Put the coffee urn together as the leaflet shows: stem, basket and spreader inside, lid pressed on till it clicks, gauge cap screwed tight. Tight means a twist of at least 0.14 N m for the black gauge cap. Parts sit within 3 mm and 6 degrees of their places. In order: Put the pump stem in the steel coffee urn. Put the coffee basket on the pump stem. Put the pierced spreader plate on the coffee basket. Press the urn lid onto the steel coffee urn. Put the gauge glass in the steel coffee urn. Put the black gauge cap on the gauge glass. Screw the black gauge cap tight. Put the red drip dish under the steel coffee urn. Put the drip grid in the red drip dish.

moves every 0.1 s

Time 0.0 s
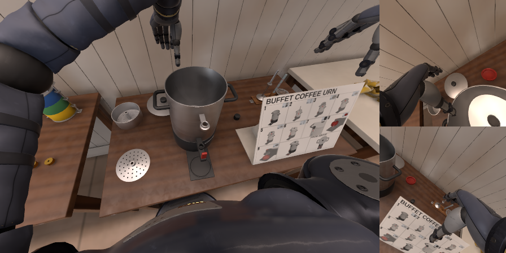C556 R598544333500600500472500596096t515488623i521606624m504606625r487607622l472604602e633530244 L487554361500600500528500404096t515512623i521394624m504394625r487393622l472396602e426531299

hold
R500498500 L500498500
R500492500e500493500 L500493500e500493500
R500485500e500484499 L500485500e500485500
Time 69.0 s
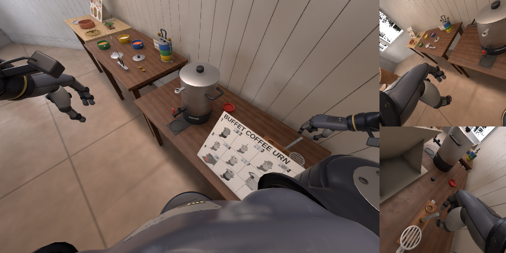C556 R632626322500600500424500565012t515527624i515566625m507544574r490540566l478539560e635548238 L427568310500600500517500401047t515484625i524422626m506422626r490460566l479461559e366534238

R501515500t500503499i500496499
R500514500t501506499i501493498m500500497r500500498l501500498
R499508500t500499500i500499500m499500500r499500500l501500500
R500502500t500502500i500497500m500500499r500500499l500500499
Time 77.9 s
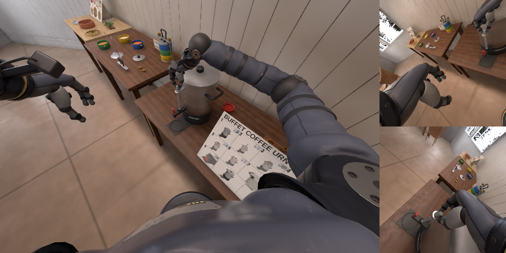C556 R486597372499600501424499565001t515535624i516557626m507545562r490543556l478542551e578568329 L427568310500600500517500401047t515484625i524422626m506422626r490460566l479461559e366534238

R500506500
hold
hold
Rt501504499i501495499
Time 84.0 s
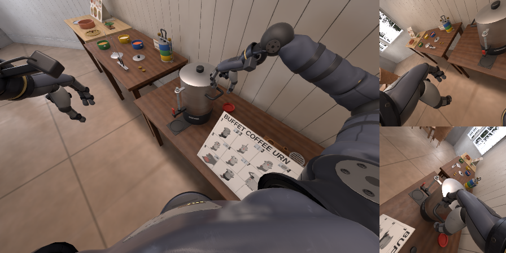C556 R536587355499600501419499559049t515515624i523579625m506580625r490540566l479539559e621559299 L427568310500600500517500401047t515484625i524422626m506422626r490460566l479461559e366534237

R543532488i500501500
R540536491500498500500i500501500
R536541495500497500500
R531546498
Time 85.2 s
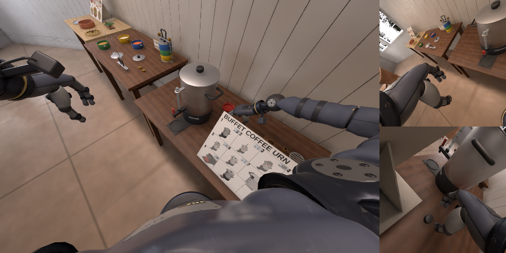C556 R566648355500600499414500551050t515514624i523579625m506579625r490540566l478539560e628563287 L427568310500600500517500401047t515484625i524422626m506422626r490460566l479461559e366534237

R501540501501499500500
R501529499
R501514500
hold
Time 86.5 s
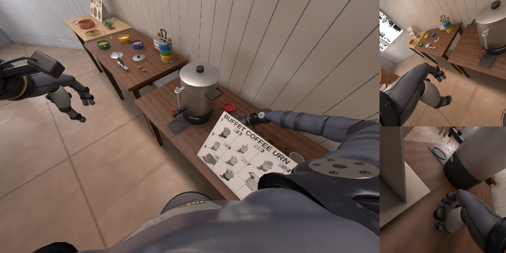C556 R566667355500600500414500551038t515521624i523574625m506574625r490540566l478539559e623573291 L427568310500600500517500401047t515484625i524422626m506422626r490460566l479461559e366534237

Rt500508499i500495500m500495499r500500499l501500499
Rt499501500m500497500r500500501l500500501
Rt500503500i500493500m500496500
Rt500502501i500496500m500496501
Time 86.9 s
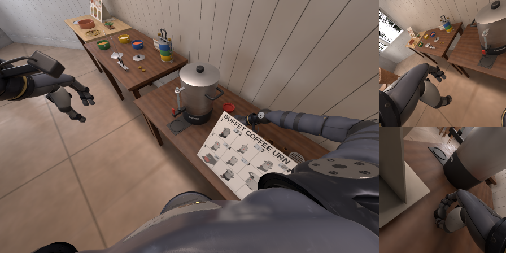C556 R566667355500600500414500551029t515526624i523569625m506569625r490540566l479539559e623573291 L427568310500600500517500401047t515484625i524422626m506422626r490460566l479461559e366534238

Ri500495500m500496500
Rt500498500i500501500m500495500
Rt500506498i500497499m500498499r500500499l501500499
Rt501515496i499493498m500496498r500500497l501500497
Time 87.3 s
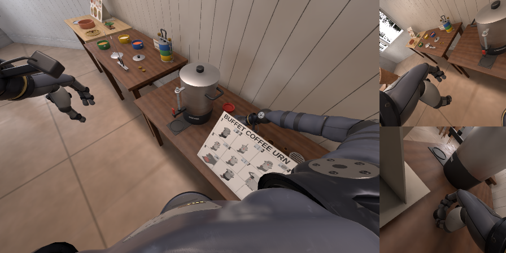C556 R566667355500600500414500551027t515525624i524567625m506565625r490540566l479539560e623573291 L427568310500600500517500401047t515484625i524422626m506422626r490460566l479461559e366534238

Rt501516496
Rt501513497m500495498r500500497l501500497
Ri499492498m500494498r500500497l501500498
Rt501513497r500500497l500500498
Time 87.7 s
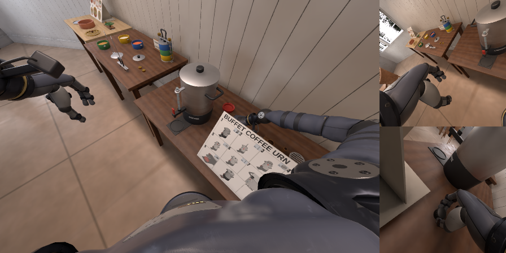C556 R566667355500600500414500551024t515527624i524567625m506566625r490540562l479539556e623573291 L427568310500600500517500401047t515484625i524422626m506422626r490460566l479461559e366534238

Rr500500497l500500498
hold
R500498500t502515496m500494498r500501497l500501498
R500489501i499492498m500493498l500501498
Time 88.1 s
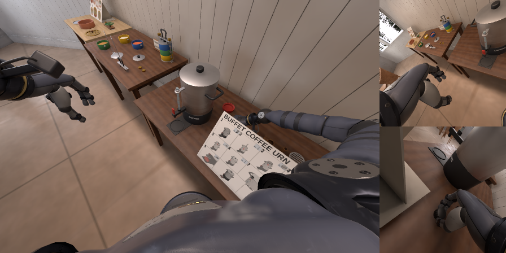C556 R566667355500600500414500551024t515527624i524566625m506566625r490540559l479540554e623573291 L427568310500600500517500401047t515484625i524422626m506422626r490460566l479461559e366534238

R500477503i499491498l500501498
R499464508500498500500t502516496r499501498
R499455514499497500500m499493497l500501499
R499451520499496500500t502517495i498491497r500501499
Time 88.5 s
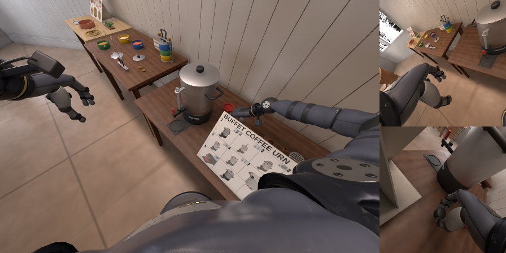C556 R566651360500600500412500548023t516527624i524566625m506565625r490541556l478541551e625568290 L427568310500600500517500401047t515484625i524422626m506422626r490460566l479461559e366534238

R498451523500495500500t501518495i498490497m500492497r500502499
R498450525500495500500
R497450526500495500500
R497450526500495500500
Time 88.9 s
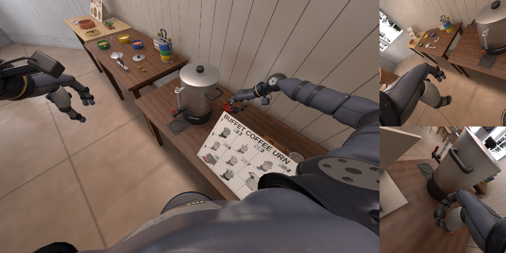C556 R565630370500600500409500541023t515527624i524566625m506565625r490543556l478541551e624565293 L427568310500600500517500401047t515484625i524422626m506422626r490460566l479461559e366534238

R496450524500494500500e490494518
R494449522500493500500
R491448520500493500500
R488449517499493500500
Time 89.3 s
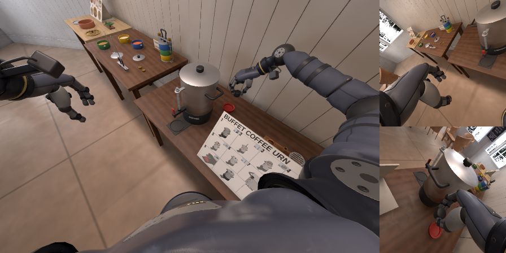C556 R562608379500600500405500532023t515527624i524566625m506565625r490543556l478541551e619563302 L427568310500600500517500402047t515484625i524422626m506422626r490460566l479461559e366534238

R483449515500493500500
R476452513500492500500
R470455510500491500500
R463460506500490500500
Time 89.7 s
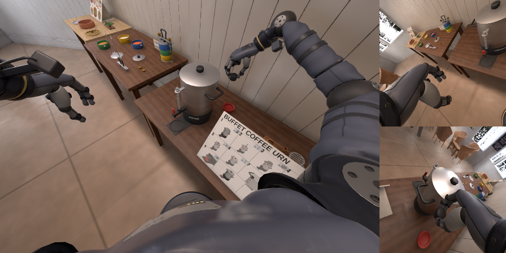C556 R551588384500600500402500520023t515527624i524566625m506565625r490543556l478541551e609560313 L427568310500600500517500402047t515484625i524422626m506422626r490460566l479461559e366534238

R457466503500490499500e472486524
R451474499500491499500
R448481496500491500500
R446489493500491500500
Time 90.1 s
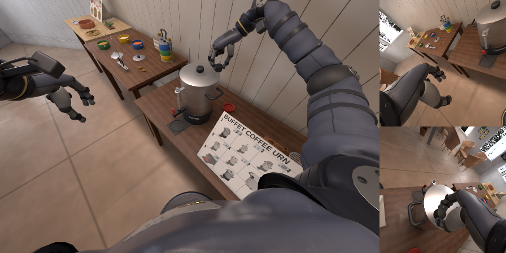C556 R530578383500600500400500506023t515527624i524566625m506565625r490543556l478541551e597556323 L427568310500600500517500401047t515484625i524422626m506422626r490460566l479461559e366534238

R446494492500492500500
R446499490500492501500
R446504488500492501500e470501513
R447509486500493500500e471502511
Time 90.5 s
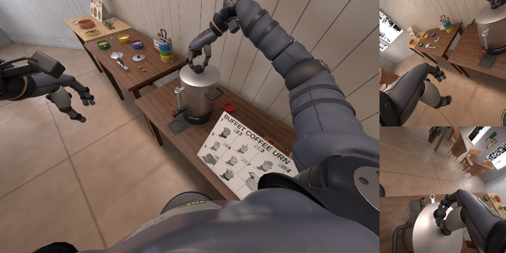C556 R507578379500600500400500494023t515527624i524566625m506565625r490543556l478541551e583556329 L427568310500600500517500401047t515484625i524422626m506422626r490460566l479461559e366534238

R448513485500493500500e471505509
R453519486500493501500e472508508
R460525487500494501500
R473526491501496500500
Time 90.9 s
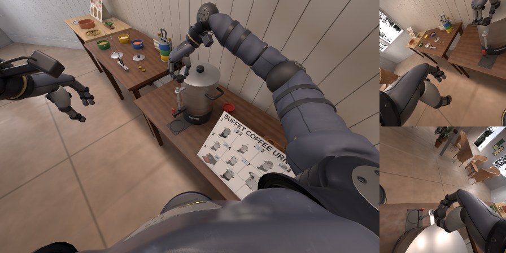C556 R488587373500600499401500485023t515527624i524566625m506565625r490543556l478541551e572559333 L427568310500600500517500401047t515484625i524422626m506422626r490460566l479461559e366534238

R484522495501497500500
R494513498
hold
R501500499
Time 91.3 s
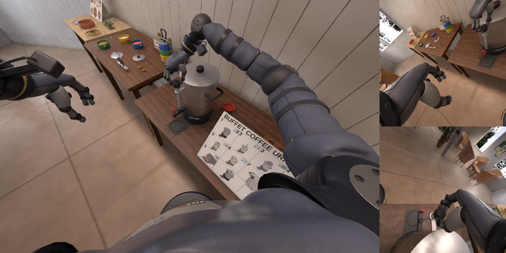C556 R486591372500600500401500483023t515527624i524566625m506565625r490543556l478541551e569562333 L427568310500600500517500401047t515484625i524422626m506422626r490460566l479461559e366534237

R500500499
hold
hold
R501503500499500501500
R501507500
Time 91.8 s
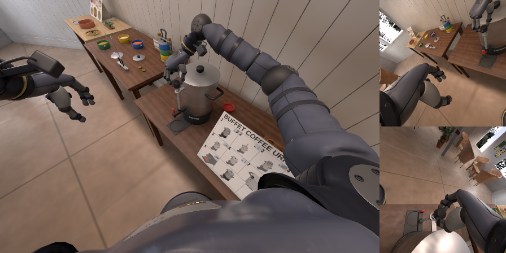C556 R486592372500600500401500483023t515527624i524566625m506565625r490543556l478541551e569562333 L427568310500600500517500401047t515484625i524422626m506422626r490460566l479461559e366534238

R501509500
R500508500
R500508500
R500508500
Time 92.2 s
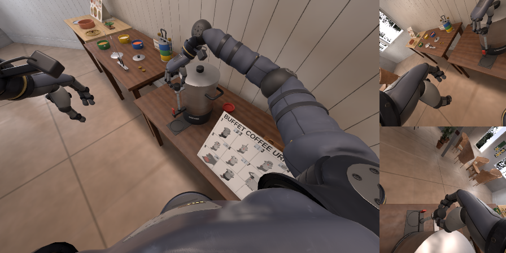C556 R486595372499600499401499483023t515527624i524566625m506565625r490543556l478541551e569564332 L427568310500600500517500401047t515484625i524422626m506422626r490460566l479461559e366534237

hold
hold
hold
R500501499500503500500
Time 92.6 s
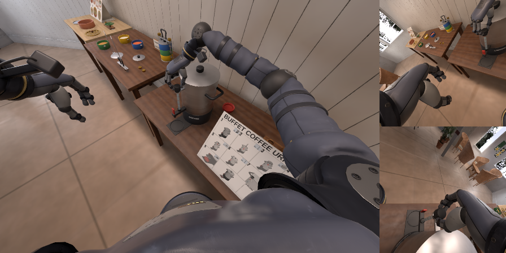C556 R486597372499600499401499483023t515527624i524566625m507565625r490543556l478541551e570565332 L427568310500600500517500401047t515484625i524422626m506422626r490460566l479461559e366534238

R500500499500509499500
R500501500500524499500
R500501500500539499500t503519494e525495494
R501501500501546500500
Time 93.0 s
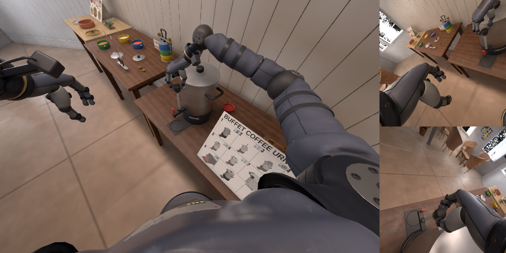C556 R486597372500600499400501508023t514527624i524566625m507565625r490543556l478541551e576564331 L427568310500600500517500401047t515484625i524422626m506422626r490460566l479461559e366534238

R500501500501548500500e514498496
R500501500500549500500
R500501500500550500500
R500501500500551500500
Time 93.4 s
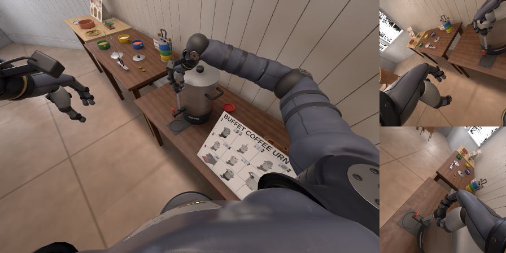C556 R486597372500600500436500577023t515528624i524566625m507566625r490543556l478541551e578563330 L427568310500600500517500401047t515484625i524422626m506422626r490460566l479461559e366534238

R499501500500553500500
R499500500500548500500t502512497i499493498m499495498
R500500501500528499500t501503500i500498500m500499500
R500501501500504499500t500499500i500501500m500501500
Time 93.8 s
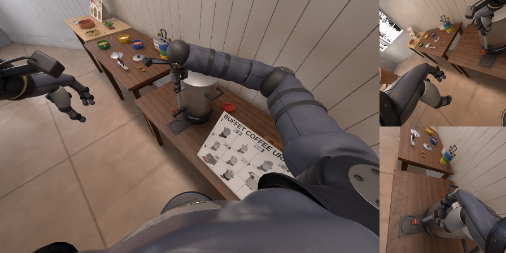C556 R486597372499600500492500600025t514526624i524566625m506566625r490543556l478541551e567563333 L427568310500600500517500402047t515484625i524422626m506422626r490460566l479461559e366534238

R500501500500478499500t501498500i500503500m501503500e517497497
R501501500499459499500t501498500i500504500m500503500
R501500500499452500500t500499500m500502500
R500500500500451501500i500501500
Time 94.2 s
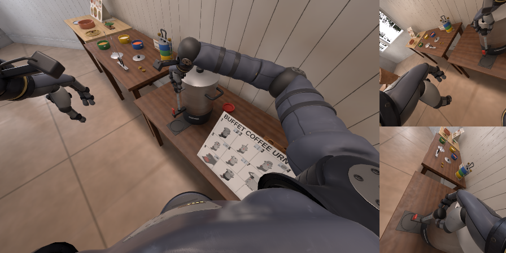C556 R486597372501600499447501585030t515524624i524570625m507569625r490543556l478541551e575563331 L427568310500600500517500401047t515484625i524422626m506422626r490460566l479461559e366534238

R500499500500451501500m500501500r500498502l500499502
R500499500500452501500m500501500r500499504l501497503
R500499501500453501500t500499500m500501500r500497505l501498505
R500500501500454501500t500504500i500496500m500496500r500499508l501499507
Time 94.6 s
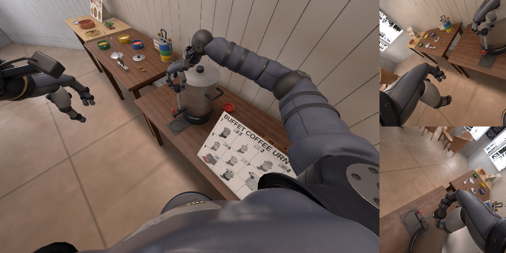C556 R486597372501600500405501531031t515524624i524570625m507570625r490541560l479539554e578565330 L427568310500600500517500401047t515484625i524422626m506422626r490460566l479461559e366534238

R500499500499459501500t500505500i500495500m500495500
R500499500500467501500i500495500m500495500r500500504l500500503
R500499500500482500500i499498499m500499499
R500500499500498500500t501511497i499495499m500496498r500500498l500501498
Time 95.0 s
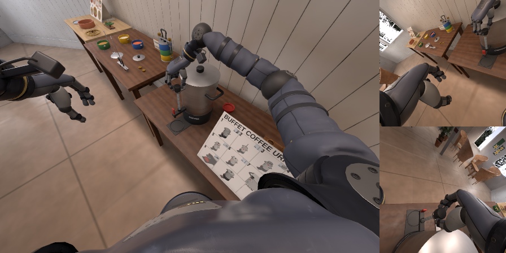C556 R486597372500600500401500485026t515525625i524567626m506566626r490540566l479539560e570565332 L427568310500600500517500402047t515484625i524422626m506422626r490460566l479461559e366534237

R501500499500521500500t501519494i498492498m499493497r500500497l501500497e516498497
R501500500500539500500t501521494i499492498m499492497r500500497l501500497
R500499500500547500500t502521494i499490497m500490497r500500497l501500497
R500499500500548500500t503519494r500500497
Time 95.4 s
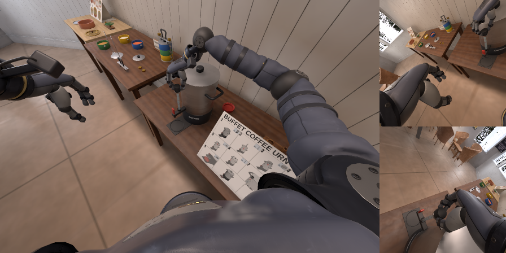C556 R486597372500600499405500530023t514528624i524566625m506566625r490540562l479539556e578564330 L427567310500600500517500401047t515484625i524422626m506422626r490460566l479461559e366534238

R499500500500548500500i498490497r500500497l500500498e504498499
R499500500500549500500t503519494m499490496r500500497l500500498
R500500500500551500500
R500500500500554499500r500501498l500501498
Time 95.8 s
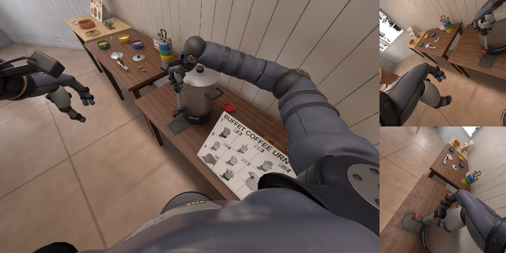C556 R486597372500600499440500580023t514528624i524565625m506566625r490540559l479539554e576563331 L427568310500600500517500401047t515484625i524422626m506422626r490460566l479461559e366534238

R500499501500551499500t502514496i499493498m500493498
R500499501501531500500t500504499i500498499m500498499r500500501l500500501
R500499501500507500500t500499500i500501500m500501500
R501500500499480499500t501499500i500503500m500503500
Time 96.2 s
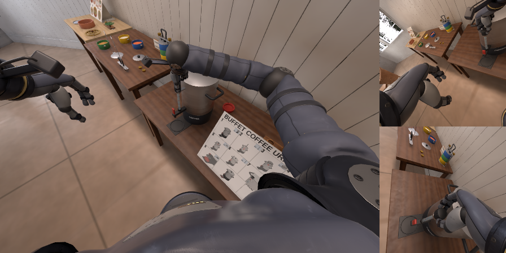C556 R486597372500600500491500600026t513526624i524566625m506566625r491540559l479540554e568564333 L427568310500600500517500401047t515484625i524422626m506422626r490460566l479461559e367534238

R501500500499461499500t501498500i500504500m500504500e526497495
R501500500500452500500
R500500500500450501500m500501500
R500500500500451501500r500500502l500500502
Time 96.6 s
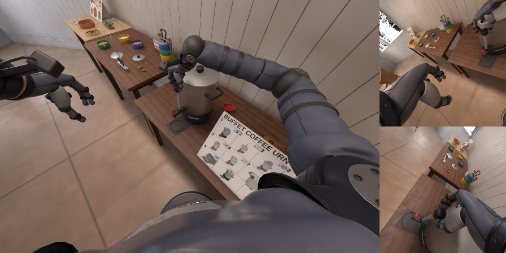C556 R486597372501600500434501575031t514524624i524569625m506570625r491540559l478540554e577563330 L427567310500600500517500401047t515484625i524422626m506422626r490460566l479461559e366534238

R500500500500452501500t501499500r500500504l500500503
R500500500499452501500i499501500l500500503
R500500500499453501500t501504500i499498500m500497500r499500505l501499504
R499499500500459501500i499496500m500496500
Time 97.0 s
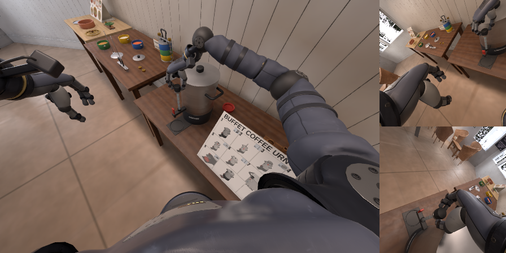C556 R486597372501600500401501516031t515524624i524570625m506569625r490540564l479539558e576565331 L427567310500600500517500402047t515484625i524422626m506422626r490460566l479461559e366534238

R499499500500467501500t500505500m500496500r500500502
R500500500500481501500t500499500i500496500m500496500
R500500500500496500500t500503499i500499500m500499500
R501500500500518500500t500512497i500497499m500497498r500501498l500501498e514498497
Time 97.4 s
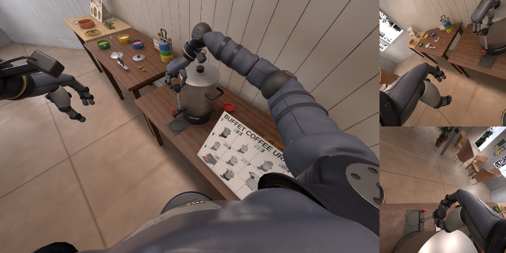C556 R486597372500600500401500486026t516525624i524566625m506565625r490540566l479539560e570565332 L427567310500600500517500401047t515484625i524422626m506422626r490460566l479461559e366533237

R501500500500538500500t501520495i499494498m500494497r500500497l500500497
R501500499500547500500t502521494i499492498m500492497r500500497l501500497
R500500499500548500500i499491498m500491497r500500497l501501497
R499500500500548500500r500500497l501501497e504498499
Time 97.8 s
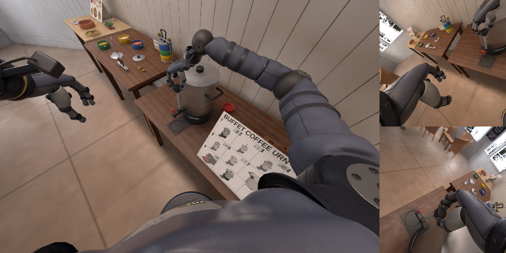C556 R486597372500600500407501537023t515529624i524567625m506566625r490540563l479539557e579564330 L427568310500600500517500401047t515484625i524422626m506422626r490460566l479461559e366534238

R499500500500549500500i498490497r500500497
R499500500500550500500r500500497l500500498
R499500500500553500500
R499500501500552499500r500501497l500500498
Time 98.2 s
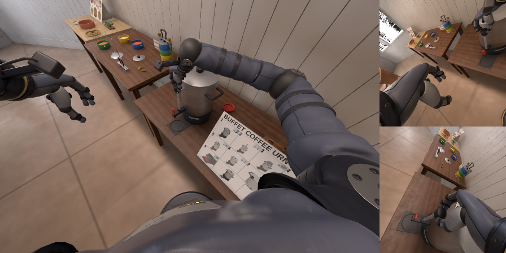C556 R486598372499600499464500593023t515528624i524566625m506565625r491540559l479540553e573564332 L427568310500600500517500401047t515484625i524422626m506422626r490460566l479461559e366534238

R499499501501534499500
R500499501501514499500
Rt504520494i499492498r499501499l500501499
hold
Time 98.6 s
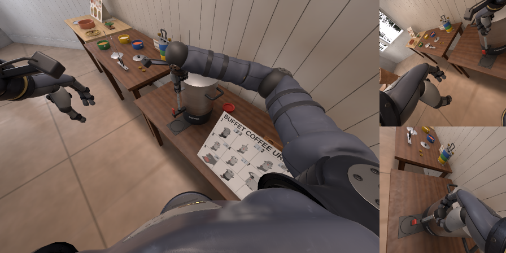C556 R486598372500600501494499600023t514528624i524566625m506565625r491541557l479540552e567564333 L427568310500600500517500401047t515484625i524422626m506422626r490460566l479461559e366534238

Rt503515496i499494499m500494498
Rt500505499i499498499m500498499r501500500
R500500501499496500500t499499500i500501500m500501500l500499501
R500500501499479500500t499498500i500502500m500502500e515496498
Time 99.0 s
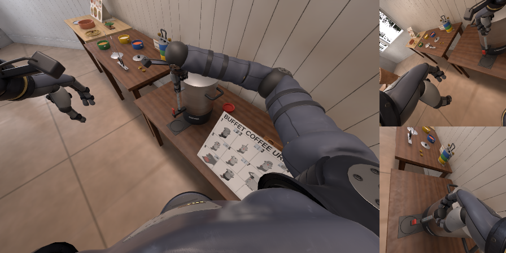C556 R486597372500600500492500600025t514526624i524566625m506566625r491542556l479541551e567564333 L427568310500600500517500401047t515484625i524422626m506422626r490460566l479461559e366534238

R500500500499462500500t500498500i500503500m500503500
R501500500500453500500i500502500
R502500500500451500500
R501500500500451500500t500499500m500501500r499499502l501500501
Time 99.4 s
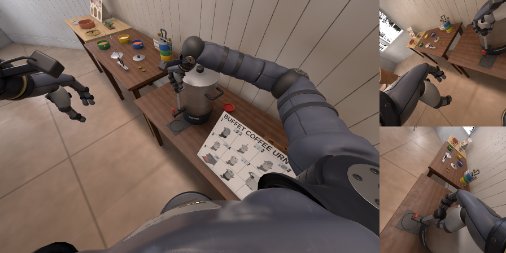C556 R486597372501600500436501577030t514524624i524569625m506568625r491542557l478540552e577564330 L427567310500600500517500401047t515484625i524422626m506422626r490460566l479461559e366534238

R500500500499452501500m500502500r499499504l500500503
R499500500499452501500i500501500l500499503
R500500500500453501500t501503500i500499500m500498500r500500508l500499506
R500500500500458501500t501506500i500496500m500496500
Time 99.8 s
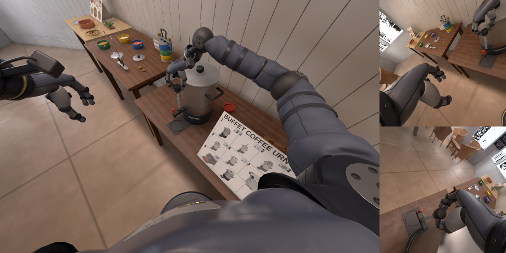C556 R486597372501600500403501526031t514523624i524569625m506570625r490540560l478539555e576565331 L427567310500600500517500402047t515484625i524422626m506422626r490460566l479461559e366534238

R500500500500465501500m500496500r500500504
R499500500500479500500t500501500i500501500m500496500
R500500500500494500500t500506498i499499499m500498499
R500500500500516500500t500515496i499495499m500496498r500500497l501501498e512497498
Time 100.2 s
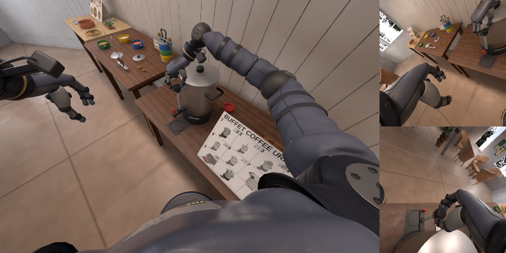C556 R486597372500600500401500485026t516526625i524568625m506566625r490540566l478539559e570566332 L427568310500600500517500401047t515484625i524422626m506422626r490460566l479461559e366534237

R501500500500537500500t500517495i499493499m500495498
R500500499500547500500t500512497i500496499m500497499r500500497l501501497
R500500499500548500500t501513496i499494498m500495498r500500497e515498496
R499500500500548500500t502515496i499493498m500493497r500500497l500500498
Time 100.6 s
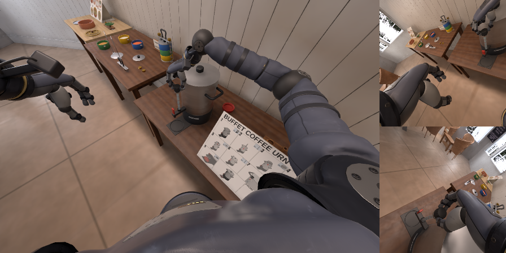C556 R486597372500600500407500536024t514528624i524567625m506567625r490540563l479540556e578564330 L427568310500600500517500401047t515484625i524422626m506422626r490460566l479461559e366534238

R499500500500549500500t502517495i499492498m500492497r500500497l500500498
R499500500500550500500t502518494i499492498r500500497l500500498
R499500501500552500500l500501498
R499499501500553499500t502515496i499494499m500494498r500500498
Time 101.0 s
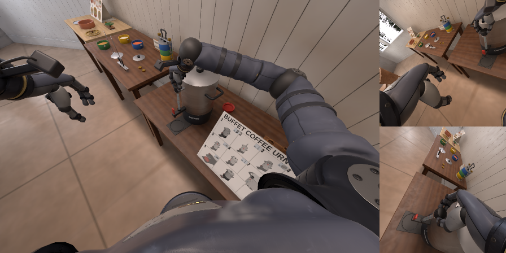C556 R486597372499600499462500592023t514528624i524566625m506566624r490540559l479540553e573564332 L427567310500600500517500401047t515484625i524422626m506422626r490460566l479461559e366534238

R499499501500536499500t501506499i499498500m500498500r500501500l501500500
R500499501500513499500t500499500i500501500m500501500r500500501l500499501
R501500501500485499500t501499500i500503500m500502500
R501500500500464500500t501499500m500503500
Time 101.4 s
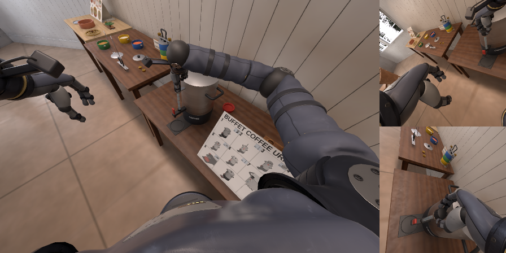C556 R486597372500600500483500599027t514525624i524568625m506567625r491540559l478540554e569564333 L427568310500600500517500401047t515484625i524422626m506422626r490460566l479461559e367534238

R501500500499453500500m500502500e530499493
R501500500499450500500i500499500
R501500501500451500500i500499500
R500500500500452501500t500499500i501500500r500500502l500500502
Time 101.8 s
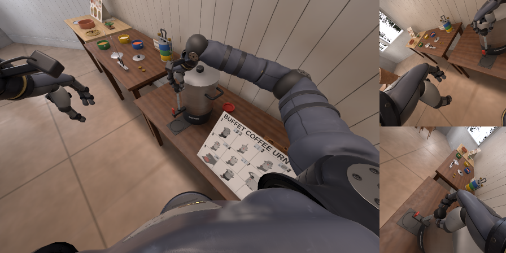C556 R486597372501600500424501565029t514525624i524568625m506569625r491540559l478540554e578564330 L427567310500600500517500401047t515484625i524422626m506422626r490460566l479461559e366534238

R500500500499452501500i500501500
R500500500499453501500t501502500i499499500r500500506l501499505
R499499500500458501500t501505500i499496500m500496500
R499499500500464501500
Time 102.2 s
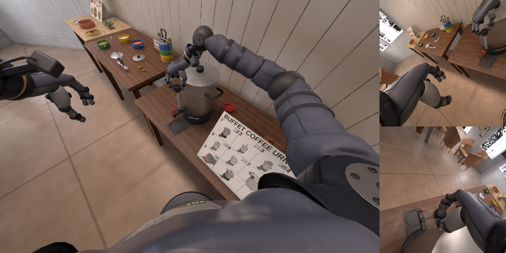C556 R486597372500600500400500505027t515526624i524568625m506568625r491540565l479539559e574565331 L427567310500600500517500402047t515484625i524422626m506422626r490460566l479461559e366534237

R500500500500477501500t500499500i500501500m500496500
R500500500500492500500t500503499i500499500m500501500
R500500500500514499500t500512497i499495499m500498499r499500499l500501499
R501500500500535499500t501517495i499492498m500495498r500500497l500500497e523496495
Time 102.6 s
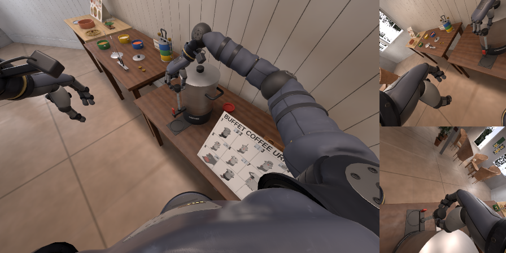C556 R486597372501600500400501493026t515526624i524567625m506567625r490540565l479539559e571566332 L427568310500600500517500401047t515484625i524422626m506422626r490460566l479461559e366534237

R501500499500546500500t501510498i500496499m500497499r500500497
R500500499500548501500t502511498i499495499m500496499r500500497l501500497e518498495
R499500500500548501500t502512497i499493498m499494498r500500497
R499500500500549500500t503514496r500500497l501501498
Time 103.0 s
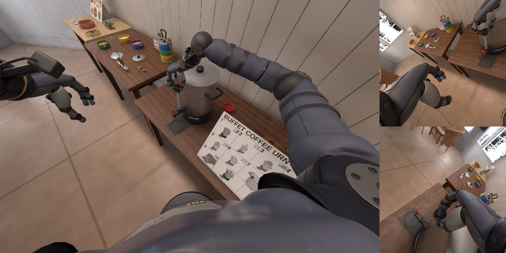C556 R486598372500600499418500557024t514527624i524567625m506566625r490540561l479539556e579565330 L427568310500600500517500401047t515484625i524422626m506422626r490460566l479461559e366534238

R499500500501550499500t503518495i499492498m500493497r500500497l500500498
R499500500501552499500t503520494i499491498m500492497l500500498
R499500500500554499500t503517495i499492498m500493498r500500498
R499499501500538500500t501507498i499497499m500497499r500501500
